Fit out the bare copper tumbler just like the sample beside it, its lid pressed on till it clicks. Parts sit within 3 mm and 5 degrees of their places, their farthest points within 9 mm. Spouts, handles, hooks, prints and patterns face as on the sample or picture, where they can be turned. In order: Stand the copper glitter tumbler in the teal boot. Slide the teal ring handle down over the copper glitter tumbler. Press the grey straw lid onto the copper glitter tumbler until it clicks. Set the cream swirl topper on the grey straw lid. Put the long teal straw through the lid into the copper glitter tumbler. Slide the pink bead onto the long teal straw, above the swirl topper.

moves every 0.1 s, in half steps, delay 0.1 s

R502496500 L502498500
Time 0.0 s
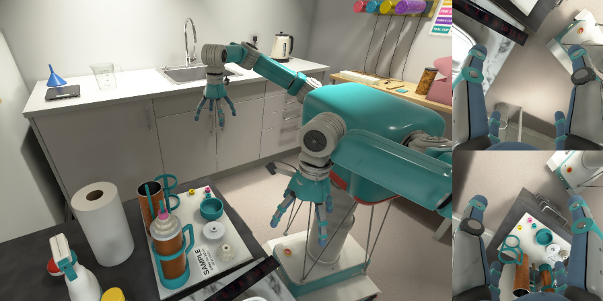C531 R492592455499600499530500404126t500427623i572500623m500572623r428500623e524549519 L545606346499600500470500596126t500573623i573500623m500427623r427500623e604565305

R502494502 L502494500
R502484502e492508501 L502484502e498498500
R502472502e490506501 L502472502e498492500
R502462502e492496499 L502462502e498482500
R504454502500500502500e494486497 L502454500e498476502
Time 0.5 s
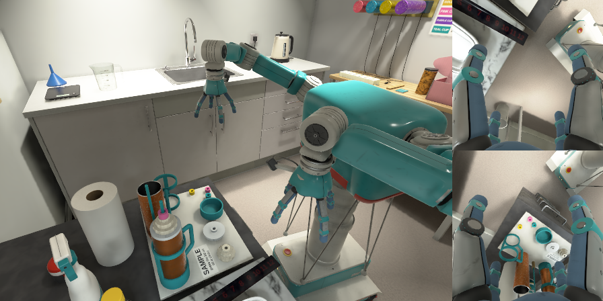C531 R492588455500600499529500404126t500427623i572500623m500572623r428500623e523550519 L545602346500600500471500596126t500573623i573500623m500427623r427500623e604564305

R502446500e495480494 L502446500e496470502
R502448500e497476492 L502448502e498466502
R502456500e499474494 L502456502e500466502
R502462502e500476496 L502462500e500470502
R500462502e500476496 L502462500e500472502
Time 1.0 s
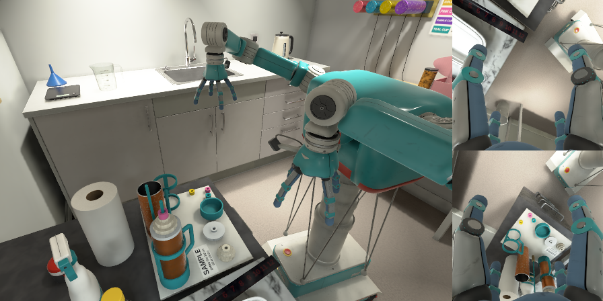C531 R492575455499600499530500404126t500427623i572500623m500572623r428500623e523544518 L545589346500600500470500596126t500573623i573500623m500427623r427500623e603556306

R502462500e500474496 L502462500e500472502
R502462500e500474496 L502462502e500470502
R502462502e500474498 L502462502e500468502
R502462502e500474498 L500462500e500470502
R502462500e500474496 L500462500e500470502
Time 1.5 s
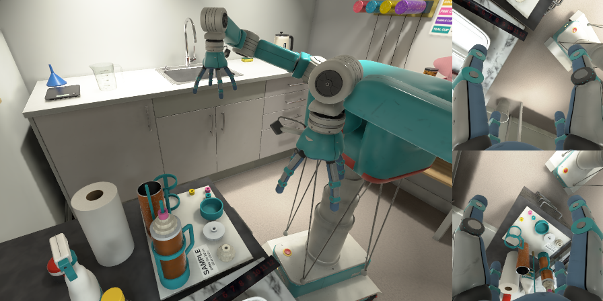C531 R492564455499600499530500404126t500427623i572500623m500572623r428500623e523536517 L545578346500600500470500596126t500573623i573500623m500427623r427500623e603546307

R502466500e500474496 L502466500e500470500
R502462502e500472496 L502462502e500468500
R500460502e500472496 L502460502e500468500
R500460500e500472496 L502460502e500468500
R502458500500500498500e499470494 L502458500e500466500
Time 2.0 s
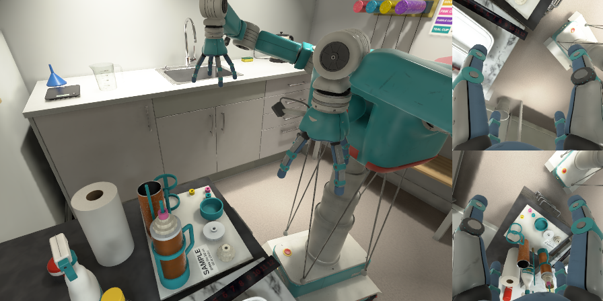C531 R492555455499600499530500404126t500427623i572500623m500572623r428500623e522528516 L545569346500600500471500596126t500573623i573500623m500427623r427500623e603537307

R502458502e500470496 L502456500e500464502
R502460502e500474496 L502460500e500468500
R502462500e497476494 L502462500e498470500
R502462500e497476494 L500462500e498468500
R502466500e498478496 L500466502e500470500
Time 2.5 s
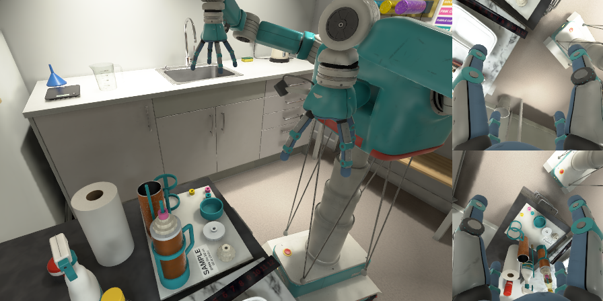C531 R492545455500600499530499404126t500427623i572500623m500572623r428500623e522521514 L545558345500600500470500596126t500573623i573500623m500427623r427500623e602528308

R502476502e498488498 L502476502e500480500
R502486502e498498496 L502486502e498492498
Le498500500
L502496500
hold
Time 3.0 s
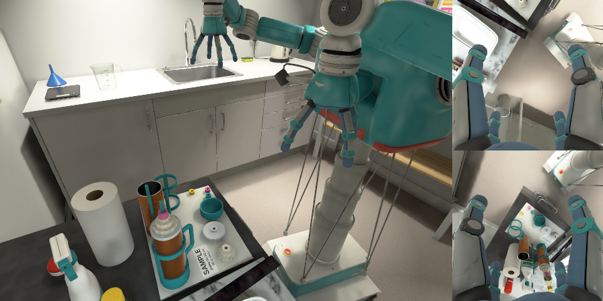C531 R492542455500600499530499404126t500427623i572500623m500572623r428500623e522519514 L545556346500600500470500596126t500573623i573500623m500427623r427500623e602525308

hold
hold
B500500497
B501500489
B502500476
L500496502 B503499465
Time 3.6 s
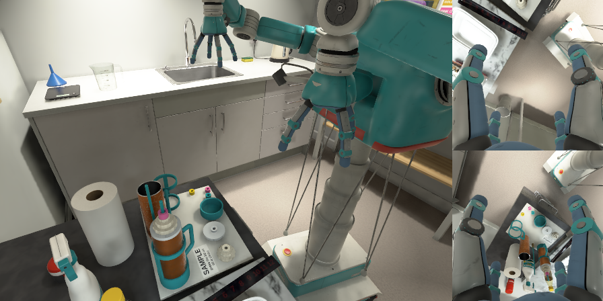C531 R492542458499600499527500404126t500427623i572500623m500572623r428500623e523519517 L542556347500600500473500596126t500573623i573500623m500427623r427500623e598525308

L500496504 B503498456
R500498502e503492506 B504497449
R500498502e503496508 B505495441
Re500498502 L498498502 B506493436
B506491434
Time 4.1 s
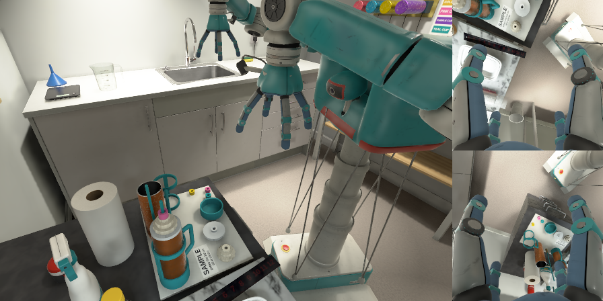C531 R496542485499600499506499400126t500427623i572500623m500572623r428500623e539518535 L521555366500600500494500600126t500573623i573500623m500427623r427500623e567525315

R500498500 B506488432
B507485430
R500498502 B509483430
B509480431
L498498502 B509478437
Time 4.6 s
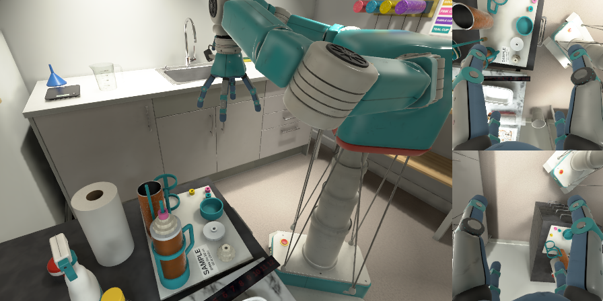C531 R510542519499600500475499403126t500427623i572500623m500572623r428500623e566519554 L498555398500600500525500597126t500573623i573500623m500427623r427500623e527525336

B509475446
B508472456
B507470462
B506468469
L502498498 B505466479
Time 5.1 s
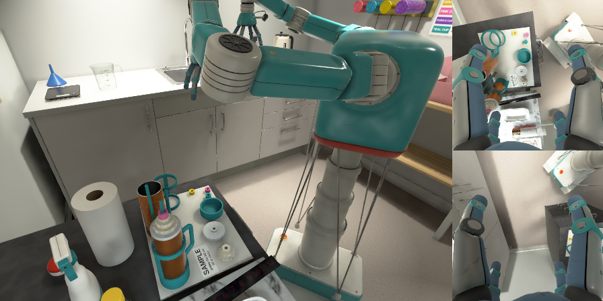C531 R525542541499600500454499411126t500427623i572500623m500572623r428500623e586519562 L486555426500600500546500589126t500573623i573500623m500427623r427500623e502525357

R500496498 B503464489
R500496496 B502463496
B500462499
hold
hold
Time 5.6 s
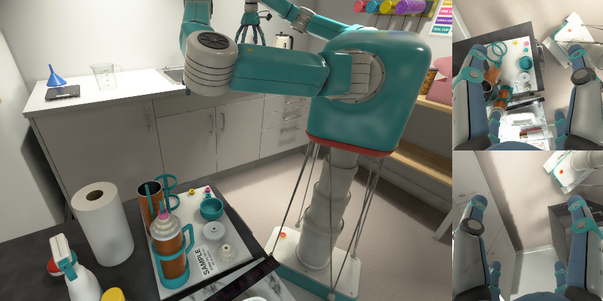C531 R528542546499600500450499414126t500427623i572500623m500572623r428500623e592518564 L483556433500600500550500586126t500573623i573500623m500427623r427500623e494525365

hold
hold
hold
hold
hold
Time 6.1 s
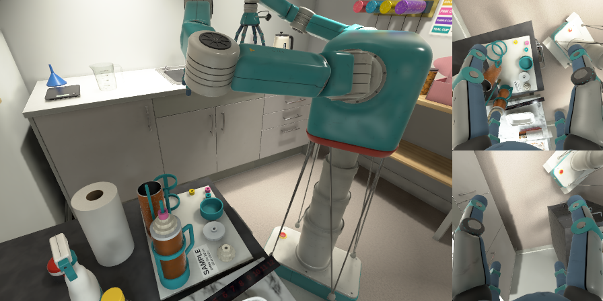C531 R528542546499600500450500414126t500427623i572500623m500572623r428500623e592518564 L483556433500600500550500586126t500573623i573500623m500427623r427500623e494525365

hold
hold
L492510485t500492500i491500500m500509500r509500500e506496481 B500500500
L480524468t500488500i488500500m500512500r512500500e512492464
L466540448t500489500i489500500m500511500r511500500e516502450
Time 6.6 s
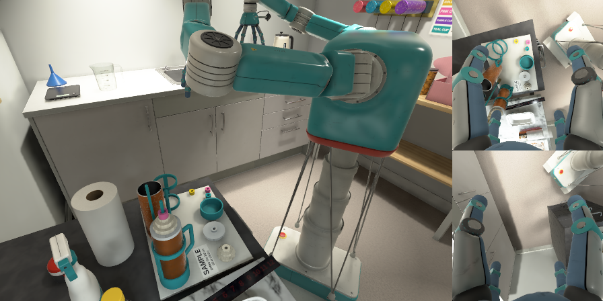C531 R527542546499600500450500413126t500427623i572500623m500572623r428500623e591519564 L480558430500600500550500587117t500566624i565500624m500435624r435500624e495524361

R506496499 L457552437t500496501i496500501m500504501r504500501
L452558429t500488502i480500502m500520502r520500502
R502498498 L447560426t500501500i498500500m500502500r502500500
L445562424t500501499
R498498498 L447562424t500502499i500500499m500500499r500500499
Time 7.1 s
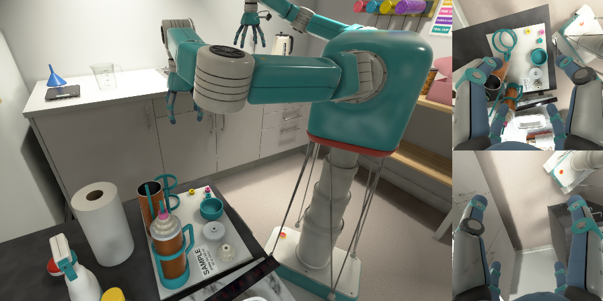C531 R528542546499600500450499414126t500427623i572500623m500572623r428500623e592518564 L467575411500600500550500586100t500559624i555500625m500445625r445500625e501529347

R502496498 L449560423t500486500i479500498m500521498r521500498
L449560425t500495500i496500500m500504500r504500500
L449564427t500503499i508500499m500492499r492500499
L450568429t500508499
L452570435
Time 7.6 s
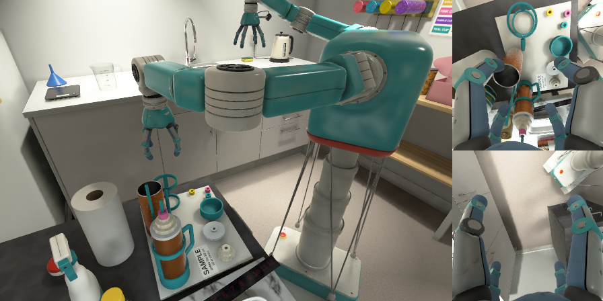C531 R528542546499600500450499414126t500427623i572500623m500572623r428500623e592518564 L453593391500600500550500586098t500557624i555500624m500445624r445500624e504534340

L459570442500500500500
L473562459
L487546477
L495524491
hold
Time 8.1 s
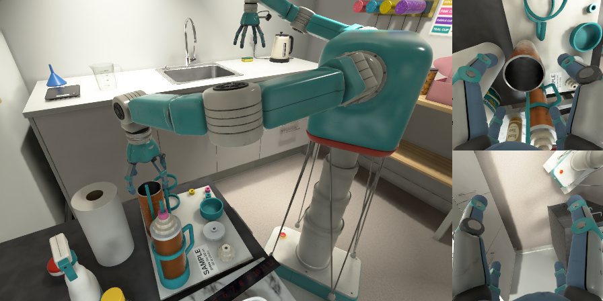C531 R528542546499600500450499414126t500427623i572500623m500572623r428500623e592518564 L446608382500600500550500586104t500559623i558500623m500442623r442500623e504541341

hold
hold
hold
hold
L504492500
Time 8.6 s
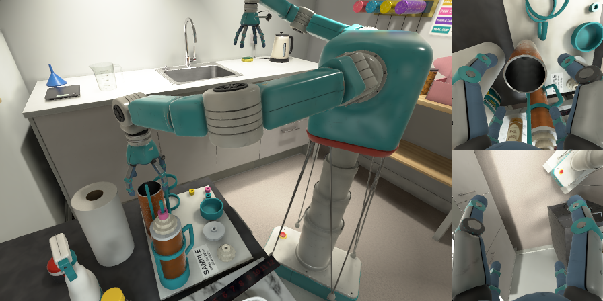C531 R528542546499600500450499414126t500427623i572500623m500572623r428500623e592518564 L446608382500600500550500586104t500559623i559500623m500442623r442500623e504541341

hold
hold
hold
L498506502t500496500i497500500m500503500r503500500
L495516507t500494500i495500500m500505500r505500500
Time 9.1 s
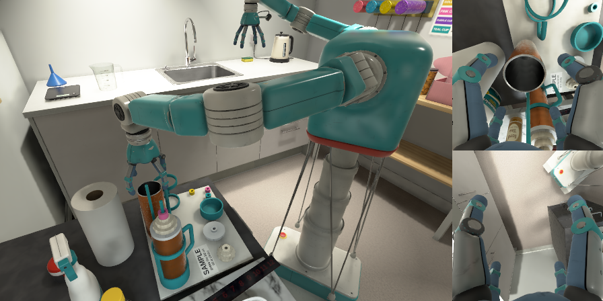C531 R528542546499600500450499414126t500427623i572500623m500572623r428500623e592518564 L446607382500600500550500586103t500559623i558500623m500442623r442500623e504540341

L495528507
L496538504i495500500m500505500r505500500
L500542500i495500500m500505500r505500500
L502542500t500499500i495500500m500505500r505500500
L502540500t500498500i495500500m500505500r505500500
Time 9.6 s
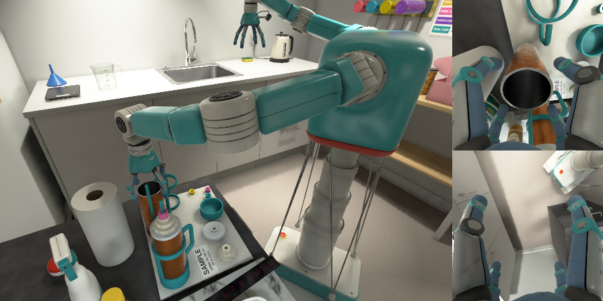C531 R528542546499600500450499414126t500427623i572500623m500572623r428500623e592518564 L444618383500600500550500586090t500553623i551500623m500449623r449500623e503546344

L502534500t500497500i495500500m500505500r505500500
L500524498t500497500i495500500m500505500r505500500
L502516500t500496500i495500500m500505500r505500500
L502508500i495500500m500505500r505500500
Lt500497500i495500500m500505500r505500500
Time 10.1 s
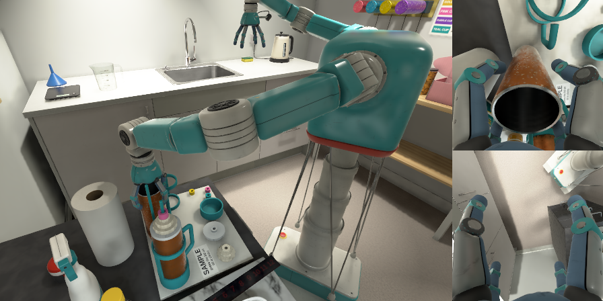C531 R528542546499600500450499414126t500427623i572500623m500572623r428500623e592518564 L445625383500600500550500586079t500548623i544500623m500456623r456500623e502550345

Lt500496500i495500500m500505500r505500500
Lt500495500i495500500m500499500r505500500
Lt500495500i499500500m500499500r499500500
Lt500495500i501500500r499500500
Lt500495500i501500500
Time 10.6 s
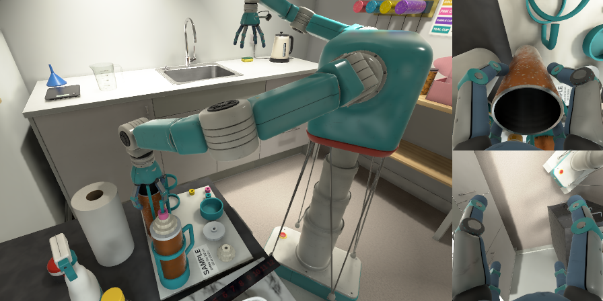C531 R528542546499600500450499414126t500427623i572500623m500572623r428500623e592518564 L444625383500600500550500586073t500542623i542500623m500456623r457500623e502550345

Lt500495500
Lt500494499i491500499m500509499r509500499
Lt500482495i473500493m500528493r527500493
Lt500471489i458500482m500543483r542500483
Lt500468486i456500478m500546478r545500478
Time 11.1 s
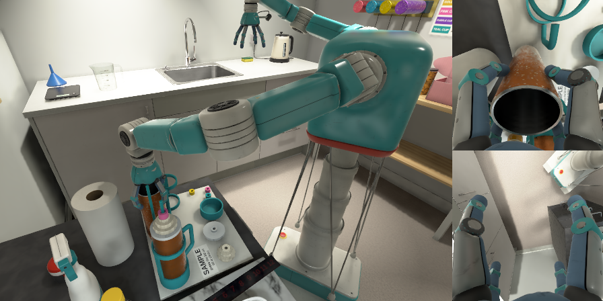C531 R528542546499600500450499414126t500427623i572500623m500572623r428500623e592518564 L444625383500600500550500586066t500538623i539500623m500458623r460500623e502550345

L502494500m500545479r544500479
L502482500
L502466500t500470487i457500479
L500442500
L502418500
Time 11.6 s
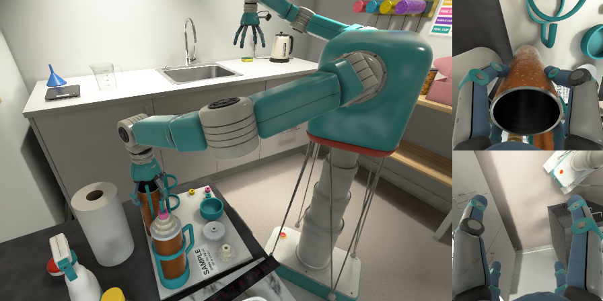C531 R528542546499600500450500414126t500427623i572500623m500572623r428500623e592518564 L444619383500600500550500586065t500537622i539500623m500458623r460500623e503547344

L500400498
L502394500
L506406503
L513426507
L534458516
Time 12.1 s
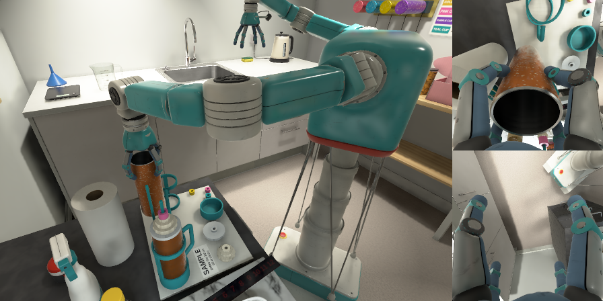C531 R528542546499600500450500414126t500427623i572500623m500572623r428500623e592518564 L446595384500600500550500586065t500537622i539500623m500458623r460500623e504536341

L558482528
L579498537
L592502546
L596506547
L594510548
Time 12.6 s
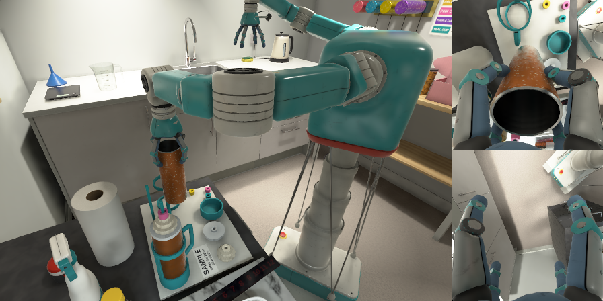C531 R528542546499600500450500414126t500427623i572500623m500572623r428500623e592518564 L466594394500600500550500586065t500537622i539500623m500458623r460500623e508533336

L590522546
L585536543
L570554534
L553568526
L530562515
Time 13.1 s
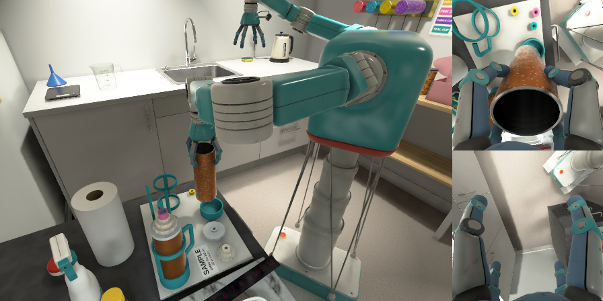C531 R528542546499600500450499414126t500427623i572500623m500572623r428500623e592518564 L486607405500600500550500586065t500537622i539500623m500458623r460500623e507539337

L513544505
L504520502
L502504500
hold
hold
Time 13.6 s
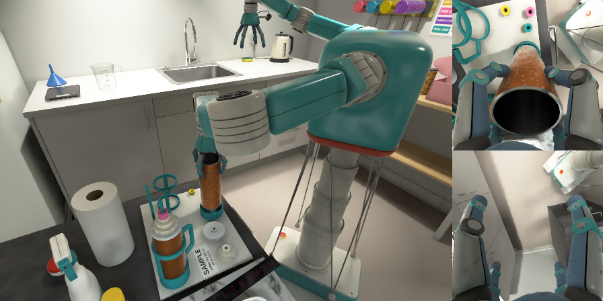C531 R528542546499600500450499414126t500427623i572500623m500572623r428500623e592518564 L487614406500600500550500586065t500537622i539500623m500458623r460500623e506543338

L502502498500500502500t500470488i457499479r544499479
L504508498i457499479r544499479
L504512498i457499479r544499479
L502514500i457499479r544499479
L502520500i457498479r544498479
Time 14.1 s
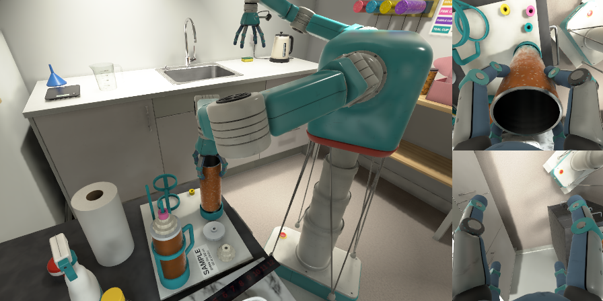C531 R528542546499600500450499414126t500427623i572500623m500572623r428500623e592518564 L488617406499600500550500586065t500537623i539500623m500458623r460500623e506544338

L502528500i457498479r544498479
L504532498i457498479m500545479r543498479
L504540496
L502550496
L500542498
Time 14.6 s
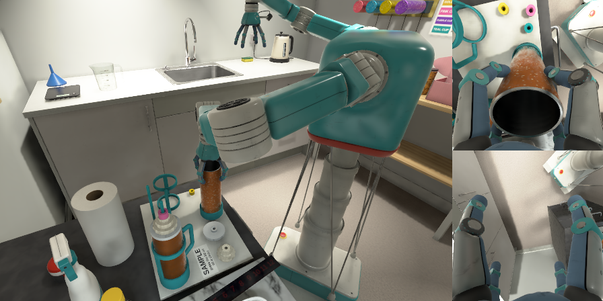C531 R528542546499600500450499414126t500427623i572500623m500572623r428500623e592518564 L488622406499600500550500586065t500537622i539500622m500458622r460500622e506547339

L504526498
hold
L504516498
hold
hold
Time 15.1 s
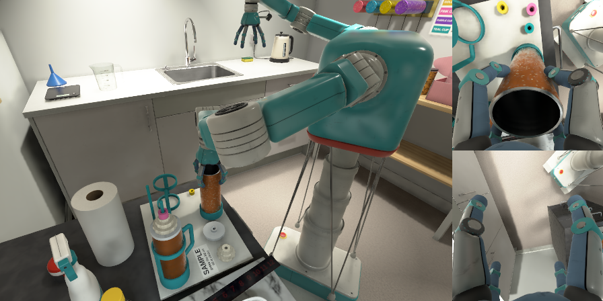C531 R528542546499600500450499414126t500427623i572500623m500572623r428500623e592518564 L487625406499600500550500586065t500537622i539500622m500458622r460500622e506549339

hold
L504508498t500478493i467500488m500534489r533500489
L504502498t500493499i490500499m500511499r510500499
L504500498t500501500i501500500m500499500r499500500
L504496498t500502500i502500500m500498500r498500500
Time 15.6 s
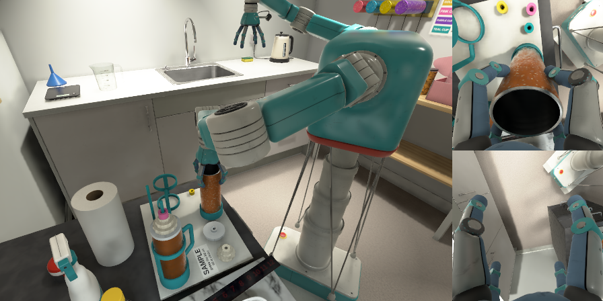C531 R528542546499600500450499414126t500427623i572500623m500572623r428500623e592518564 L487624406499600500550500586068t500539623i541500623m500457623r459500623e506549339

L504482498t500503500i502500500m500497500r497500500
L502462498t500505500i503500500m500497500r497500500
L494434501t500514500i513500500m500488500r488500500e498462498
L486416504t500518500i519500500m500484500r483500500e496452500
L469416508i515500500m500488500r486500500
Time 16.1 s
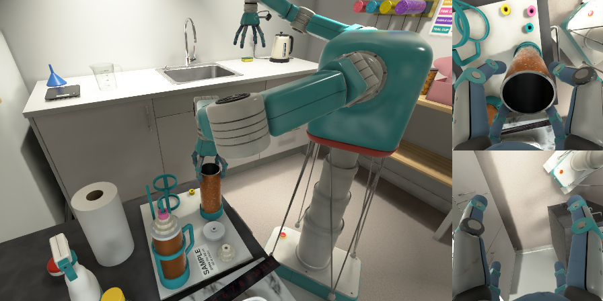C531 R528542546499600500450500414126t500427623i572500623m500572623r428500623e592518564 L486612406499600500550500586092t500552623i552500623m500447623r448500623e506541338

L449432514t500508500r492500500
L428464518m500498500
L414494522
L412520524
L412536522
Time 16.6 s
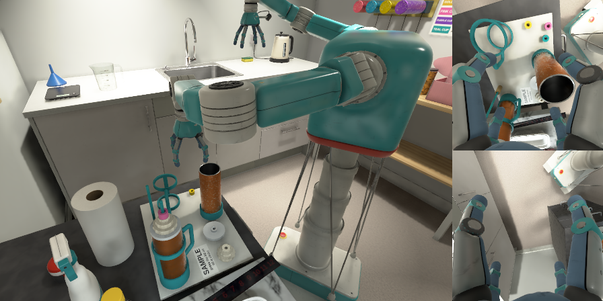C531 R528542546499600500450499414126t500427623i572500623m500572623r428500623e592518564 L467605411500600500550500587106t500560623i560500623m500440623r440500623e500543347

L418548519
L424558519
L440568517
L453572511
L474562505
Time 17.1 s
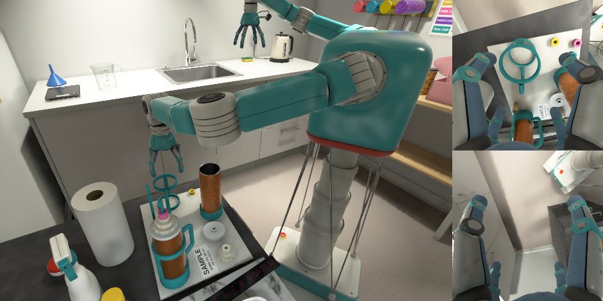C531 R528542546499600500450499414126t500427623i572500623m500572623r428500623e592518564 L449620416500600500550500586106t500560623i560500623m500440623r440500623e496551360

L490544501
L498522498
hold
L502498500
hold
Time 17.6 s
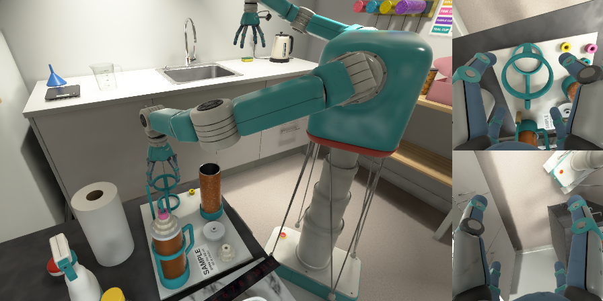C531 R528542546499600500450499414126t500427623i572500623m500572623r428500623e592518564 L446629416499600500550500586106t500560623i560500623m500440623r440500623e496557366

L502498500t500494500i496500500m500504500r505500500
L502506500t500493500i495500500m500505500
L502516502500498500500i495500500m500505500r505500500
L502524502t500498500i495500500m500505500r505500500
L500528500i495500500m500505500r505500500
